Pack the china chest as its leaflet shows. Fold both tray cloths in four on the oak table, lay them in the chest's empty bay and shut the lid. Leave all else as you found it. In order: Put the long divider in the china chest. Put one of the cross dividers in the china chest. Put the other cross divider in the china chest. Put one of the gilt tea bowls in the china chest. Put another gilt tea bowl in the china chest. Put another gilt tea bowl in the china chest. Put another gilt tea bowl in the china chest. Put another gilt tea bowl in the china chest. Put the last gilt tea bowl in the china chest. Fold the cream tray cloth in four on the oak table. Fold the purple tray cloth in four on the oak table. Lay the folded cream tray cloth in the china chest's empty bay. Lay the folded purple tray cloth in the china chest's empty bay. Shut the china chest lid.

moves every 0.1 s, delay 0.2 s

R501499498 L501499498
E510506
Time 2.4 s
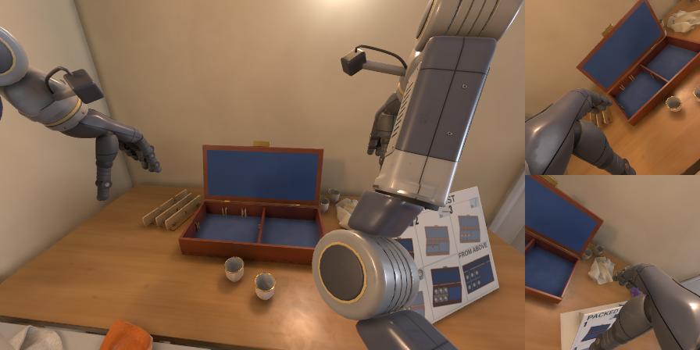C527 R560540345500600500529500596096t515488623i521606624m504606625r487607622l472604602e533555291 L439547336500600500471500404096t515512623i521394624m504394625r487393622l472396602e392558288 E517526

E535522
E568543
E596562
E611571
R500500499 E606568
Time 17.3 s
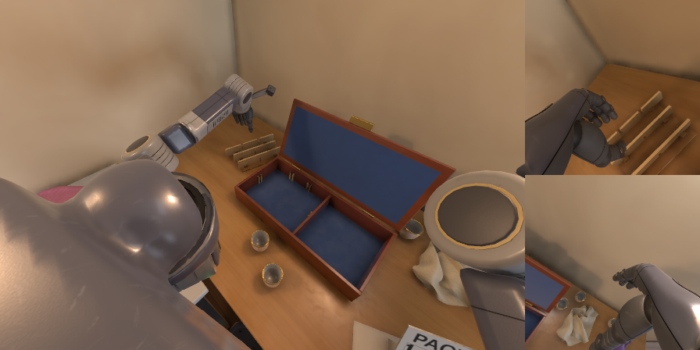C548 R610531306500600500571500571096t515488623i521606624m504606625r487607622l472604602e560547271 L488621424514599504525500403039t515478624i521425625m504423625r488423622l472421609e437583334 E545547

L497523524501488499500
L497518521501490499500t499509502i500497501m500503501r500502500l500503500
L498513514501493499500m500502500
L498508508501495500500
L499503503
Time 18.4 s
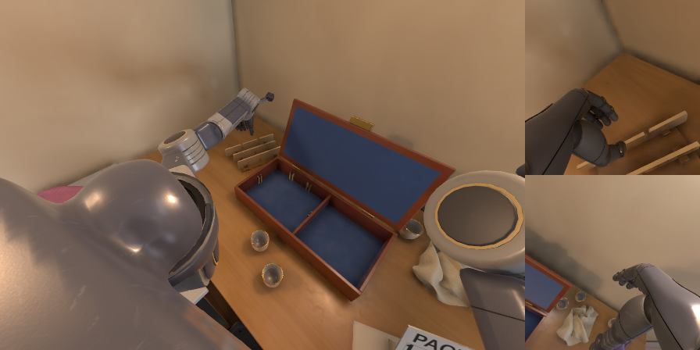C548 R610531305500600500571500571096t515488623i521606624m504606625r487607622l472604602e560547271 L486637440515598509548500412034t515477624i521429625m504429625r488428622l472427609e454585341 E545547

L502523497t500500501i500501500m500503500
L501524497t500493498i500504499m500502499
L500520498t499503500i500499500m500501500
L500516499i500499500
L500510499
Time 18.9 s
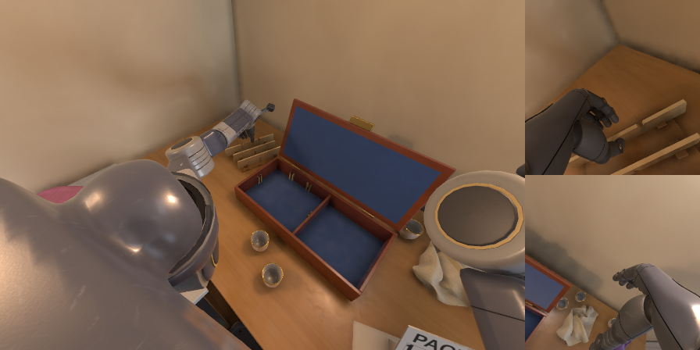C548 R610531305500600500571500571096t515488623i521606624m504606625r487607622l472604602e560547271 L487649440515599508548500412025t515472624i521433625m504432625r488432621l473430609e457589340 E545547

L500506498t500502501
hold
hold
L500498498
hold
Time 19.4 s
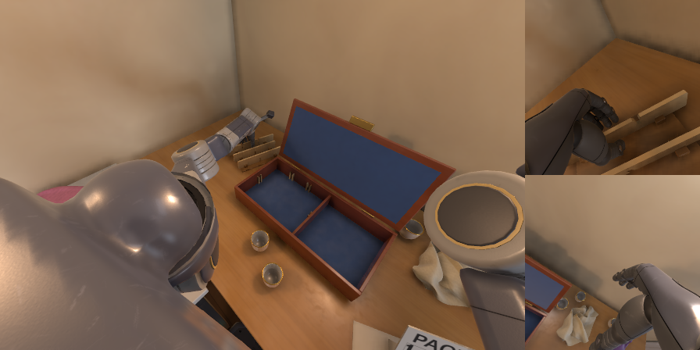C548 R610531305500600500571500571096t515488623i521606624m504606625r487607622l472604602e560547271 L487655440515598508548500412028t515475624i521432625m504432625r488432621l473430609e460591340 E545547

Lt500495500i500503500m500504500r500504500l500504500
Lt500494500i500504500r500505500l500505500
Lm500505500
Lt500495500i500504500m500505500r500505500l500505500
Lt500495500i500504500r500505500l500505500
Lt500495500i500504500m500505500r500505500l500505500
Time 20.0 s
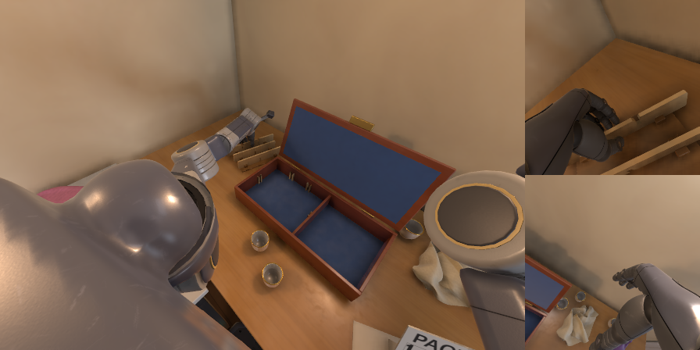C548 R610531305500600500571500571096t515488623i521606624m504606625r487607622l472604602e560547271 L487655440515598508548500412018t515469625i521435625m504436625r488437621l473434609e459591340 E545547

Lt500495500i500504500m500505500r500505500l500506500
Lt500495500i500504500m500505500r500505500l500505500
Lt500495500i500504500m500505500r500505500l500506500
Lt500499500i500505500m500505500r500505500l500505500
Lt500500499i500505500m499500500r500500499
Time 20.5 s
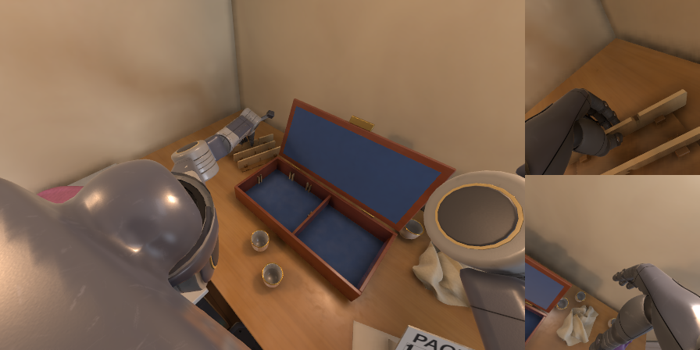C548 R610531305500600500571500571096t515488623i521606624m504606625r487607622l472604602e560547271 L487655440515598508548500412006t515463625i521441625m504443625r488444622l472443609e459591340 E545547

Li500505500r500499499
Lt500496499m500501499r500501499l500502500
Lt501483495i499506497m501505498r500501500
Lt503470488i499512494m501509496r500502499
Lt505463481i499517491m501510495r500504498l501503499
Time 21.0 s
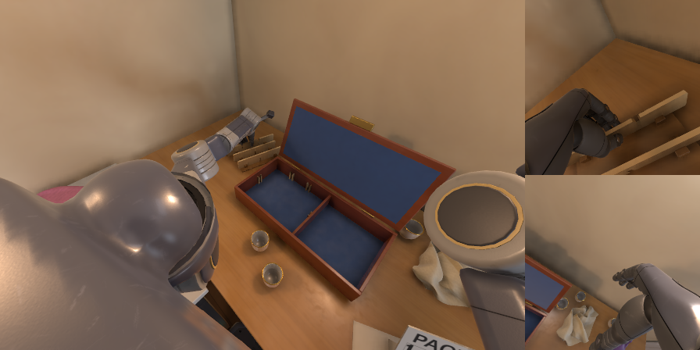C548 R610532305500600500571500571096t515488623i521606624m504606625r487607622l472604602e560547271 L487655440515598509548500412004t515464625i521446626m504445625r488445621l472447610e459591340 E545547

hold
Lt504466482m500510495
Lt503465482
Lr501503499
Li492517492
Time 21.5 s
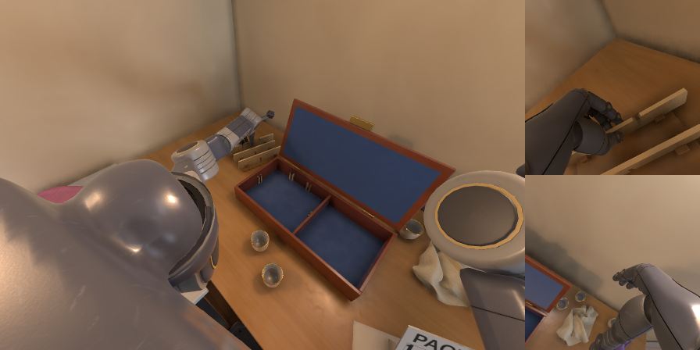C548 R610531305500600500571500571096t515488623i521606624m504606625r487607622l472604602e560547271 L487655440515599508548500412000t516462625i527447625m504446625r487446621l473449609e459591340 E545547

hold
L500497498
L500494498i493518491m501509496
L499491498
L499487498e497493502
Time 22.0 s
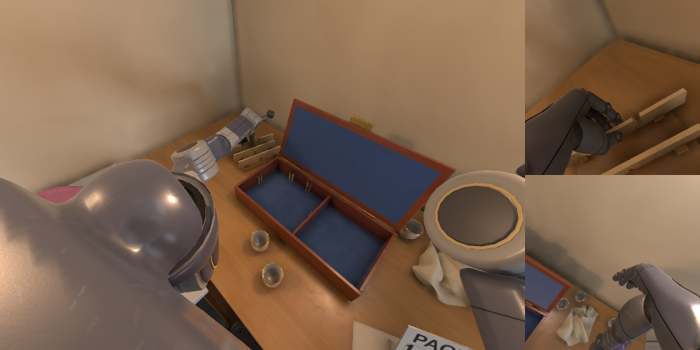C548 R610531305500600500571500571096t515488623i521606624m504606625r487607622l472604602e560547271 L487654440515599508548500412000t516462625i526447625m504446625r488446621l473449609e459591340 E545547

L499483498
L499479497
L498474497
L496472497
L497474496
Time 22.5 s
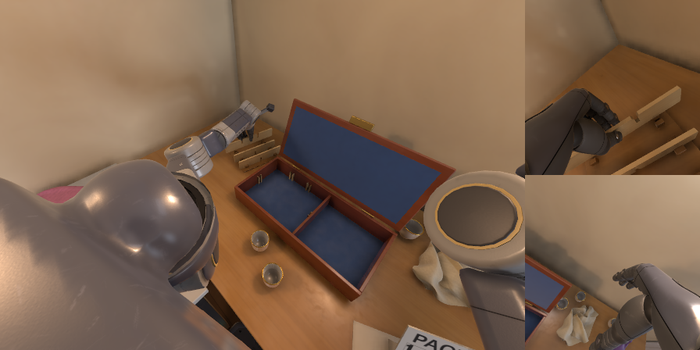C548 R610532305500600500571500571096t515488623i521606624m504606625r487607622l472604602e560547271 L486646439515598509548500412000t515461624i522445625m504446625r488447621l472450609e456589340 E545547

L497476496
L498482496
L498489497
L499494498
Lt505466482i498520490m501510495l502501500
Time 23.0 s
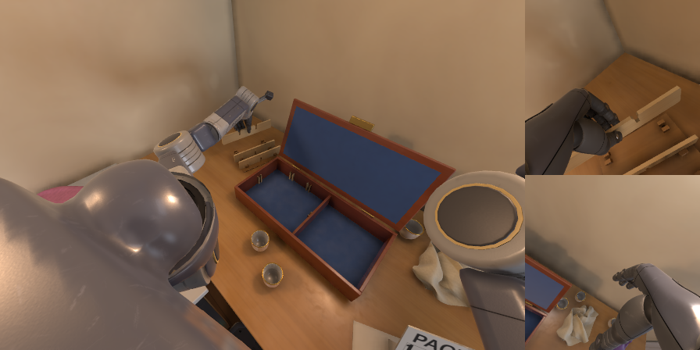C548 R610532305500600500571500571096t515488623i521606624m504606625r487607622l472604602e560547271 L485634438515599509548500412000t515461624i522445625m504446625r488447621l472450609e452585340 E545547

hold
hold
L500498495500502500500l499500500e497498500
L500497491500504500500e491500497
L499496485501506499500e484504493
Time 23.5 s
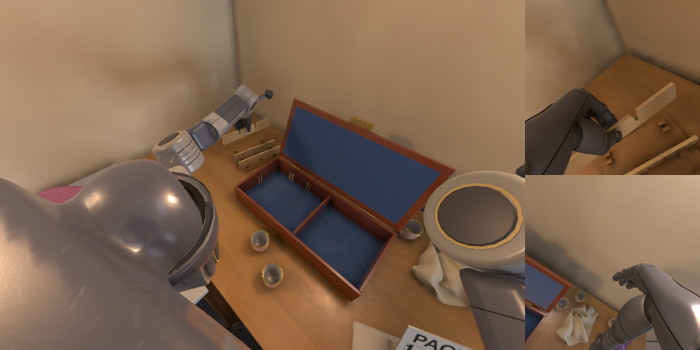C548 R610532305500600500571500571096t515488623i521606624m504606625r487607622l472604602e560547271 L485633438515598508548500412000t516460624i519444625m505446625r488448620l474451609e451585340 E545547

L499496479501509499500
L499495474500512500500t503468483r500501500l500499500
L500496471500514500500
L500495470500514499500
L500495470500514499500
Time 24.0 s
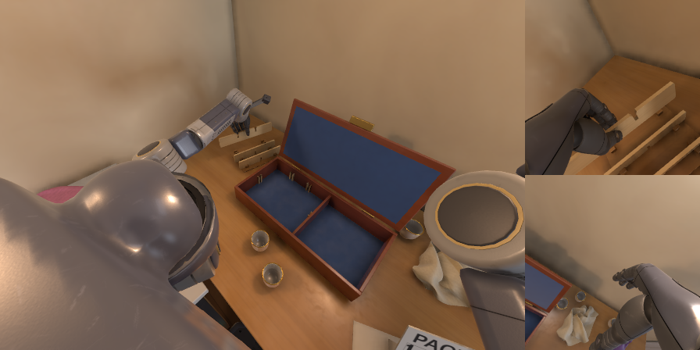C548 R610531305500600500571500571096t515488623i521606624m504606625r487607622l472604602e560547271 L485632428517598507532501405000t516460624i519444625m505446625r488448620l472450609e441587335 E545547

L501495471500515499500
L503496472500515499500e483504484
L506496473500514500500e486502487
L510498473500514500500e489503488
L513499474500514500500
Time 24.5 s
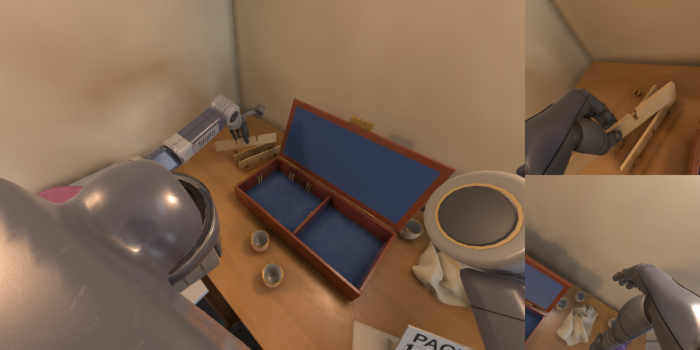C548 R610532306500600500571500571096t515488623i521606624m504606625r487607622l472604602e560547271 L486630412519598502505501400000t516460624i519444625m505446625r488448621l472449609e429592324 E545547

L515499475500514500500
L515500475500514500500t502468484l500501500
L515500475500514500500
L515500475500514500500e496501495
L516500475500515499500
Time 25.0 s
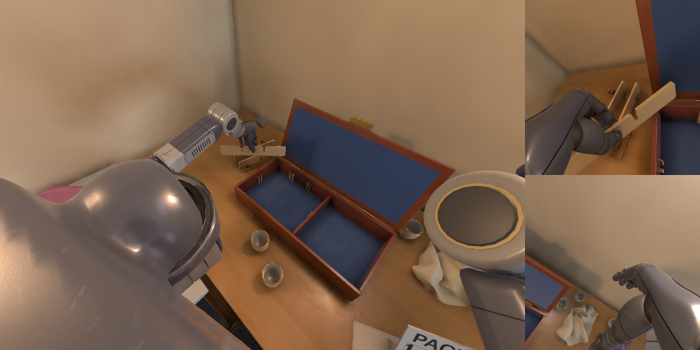C548 R610532306500600500571500571096t515488623i521606624m504606625r487607622l472604602e560547271 L493630398519598498478502403000t516460624i519444625m505446625r488448621l472450609e424594318 E545547

L515499475499514500500
L515499475499514500500
L516500475500514500500
L516500475500514500500e499501499
L516501476500513500500
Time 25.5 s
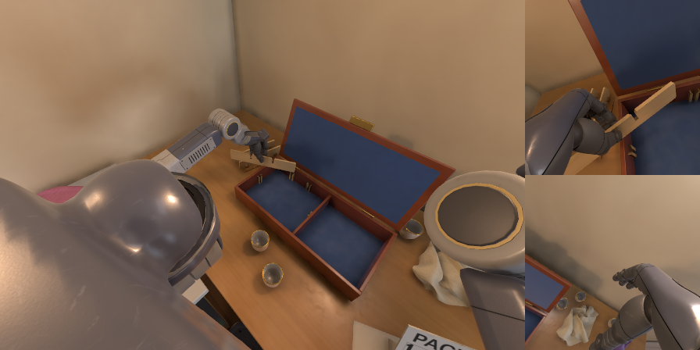C548 R610532306500600500571500571096t515488623i521606624m504606625r487607622l472604602e560547271 L502630385518598492452501412000t516460624i519444625m505446625r488448621l472450609e422596315 E545547

L516502477500512500500
L517503478500511499500t501468484i501522489m500511494l500499500
L518505479500510499500e504502502
L518506480500508500500
L518506480500507500500
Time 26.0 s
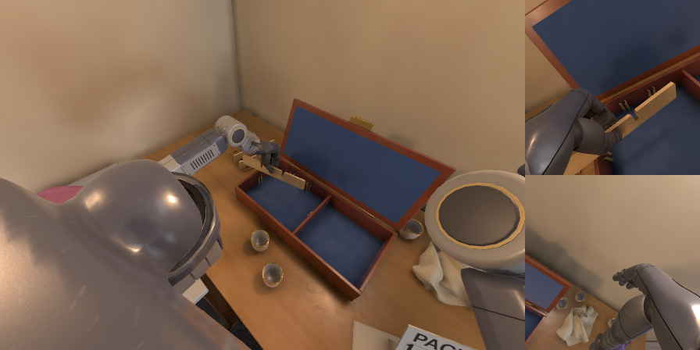C548 R610531306500600500571500571096t515488623i521606624m504606625r487607622l472604602e560546271 L511632373516598488433502426000t515460624i519445625m504447625r488448621l472450609e423598315 E545547

L517506482500507500500
L514505485500506500500
L509503489500504500500
L506502493500502500500
L503500496
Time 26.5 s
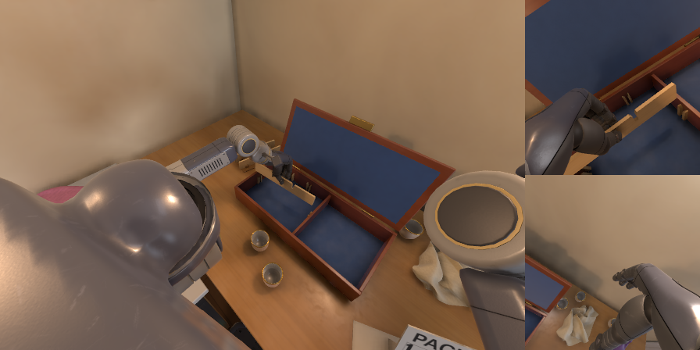C548 R610532306500600500571500571096t515488623i521606624m504606625r487607622l472604602e560547271 L520636364514598486424502435000t515460624i519445625m503447625r488448621l472449609e426600316 E545547

hold
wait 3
L499500499
hold
Lt500468484l501501500
L500499499
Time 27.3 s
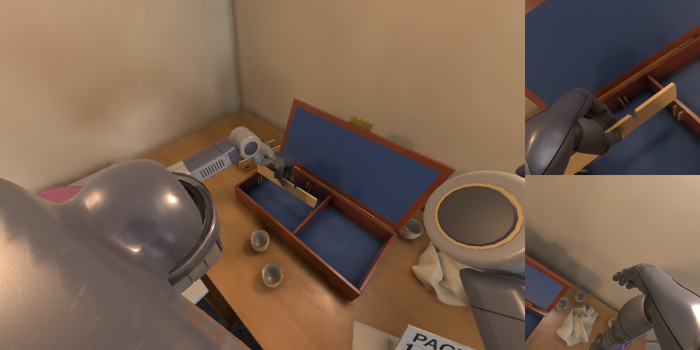C548 R610532306500600500571500571096t515488623i521606624m504606625r487607622l472604602e560547271 L521636363514598486423502436000t515460624i519445625m503447625r488448621l472449609e426600316 E545547

hold
hold
L500499499500501500500
L500499498501501500500
L500500498502502499500
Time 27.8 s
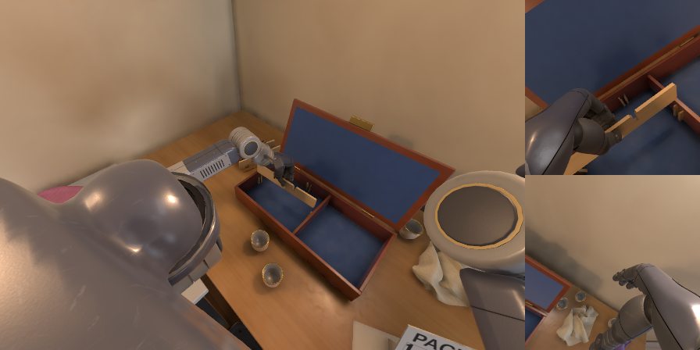C548 R610532306500600500571500571096t515488623i521606624m504606625r487607622l472604602e560547271 L521636363514598486423502436000t514460624i519445625m503447625r488448621l473450609e426600316 E545547

L500501498502503498500
L499501498502503498500
L499501498502502499500
L500502498501502499500
L500504498501502499500
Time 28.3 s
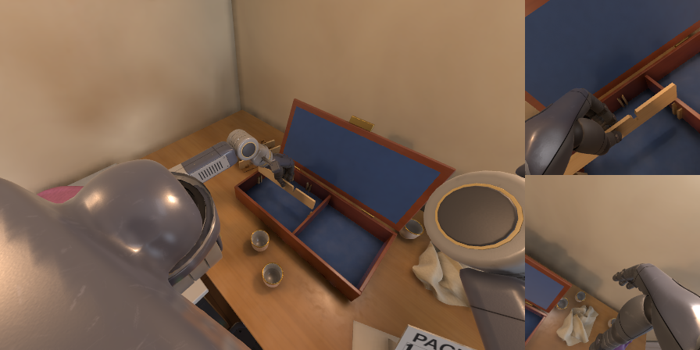C548 R610532306500600500571500571096t515488623i521606624m504606625r487607622l472604602e560547271 L521637363515598488420505440000t514460624i519445625m503447625r488448621l473450609e426601314 E545547

L500507499
L500508499
L500508498e500501499
L500507498t500469484i500522489r499500500l500499500
L499505499
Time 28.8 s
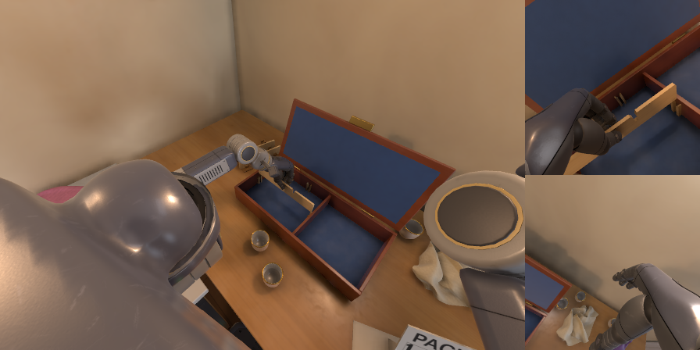C548 R610532306500600500571500571096t515488623i521606624m504606625r487607622l472604602e560547271 L521641362516598489419507442000t514460624i519445625m503447625r488448621l473450609e426603313 E545547

L500503499
L500501499i498519490r501501500l500501499
hold
hold
Li497518492r500503499l501501500
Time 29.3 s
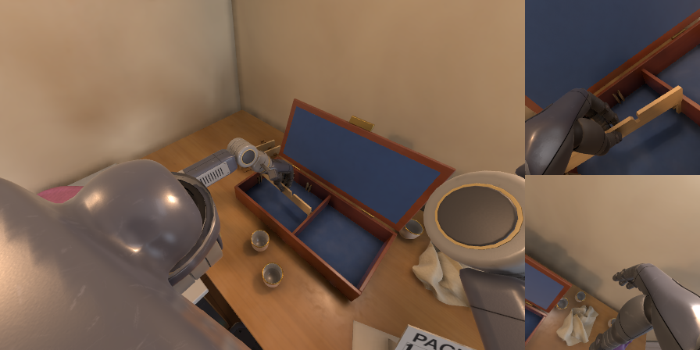C548 R610532306500600500571500571096t515488623i521606624m504606625r487607622l472604602e560547271 L521643363516598489419507442000t514461624i522446625m503447625r487447621l472449609e426604312 E545547

hold
hold
hold
hold
hold
hold
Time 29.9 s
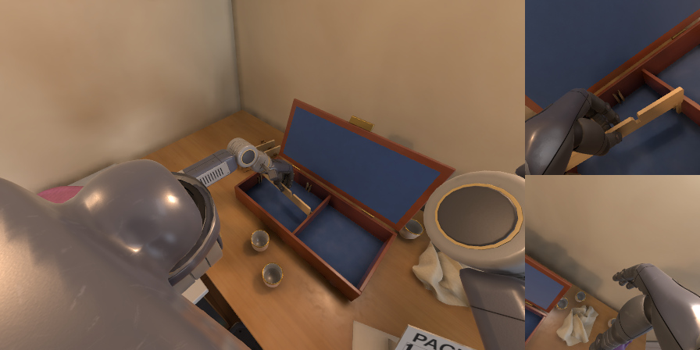C548 R610532306500600500571500571096t515488623i521606624m504606625r487607622l472604602e560547271 L521643363516598489419507442000t514461624i524446625m503447625r487447621l472449609e426604312 E545547

hold
hold
Lt501467484l502502499
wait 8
Li496518491r501503499l502501500
hold
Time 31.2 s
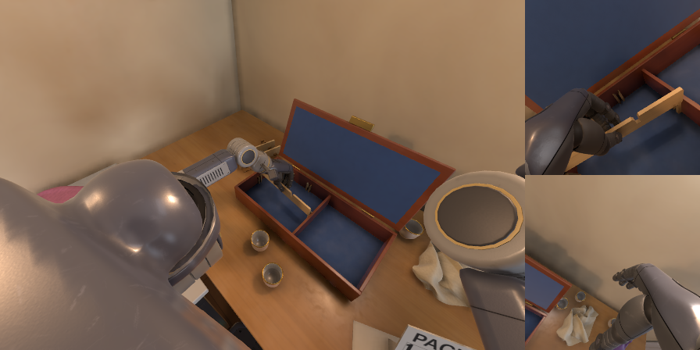C548 R610532306500600500571500571096t515488623i521606624m504606625r487607622l472604602e560547271 L521643363516598489419507442000t514462625i524446625m503447625r487447621l473450609e426604312 E545547

hold
Lt503468484i501520490l500501499
hold
L500499499500499500500
L500499499499498501500l499499500
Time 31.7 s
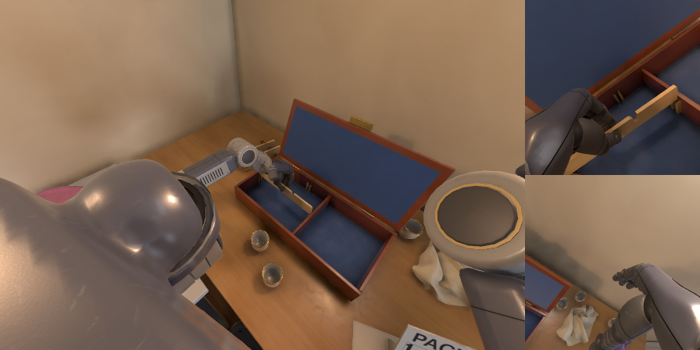C548 R610532306500600500571500571096t515488623i521606624m504606625r487607622l472604602e560547271 L521643363516598489419507442000t514461624i519446625m503447625r488448621l474450609e426604312 E545547

hold
L500499499500498501500
L500499499499498502500
L501499499499498502500
L501499499499498501500
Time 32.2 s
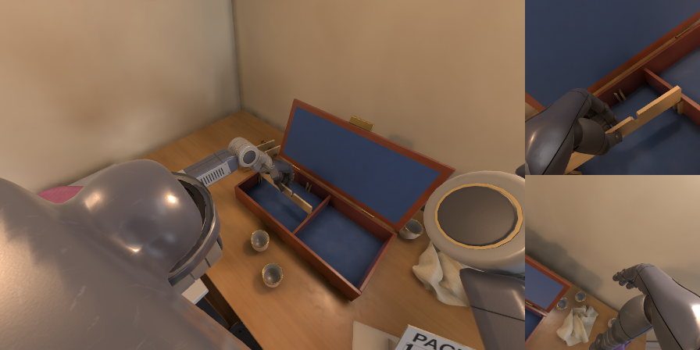C548 R610532306500600500571500571096t515488623i521606624m504606625r487607622l472604602e560547271 L521643363515598488421505439000t514461625i521446625m503447625r488448621l473449608e426604312 E545547

L500499499499498501500
L500498499500498502500
L500498499500498502500
L500499499499498501500
hold
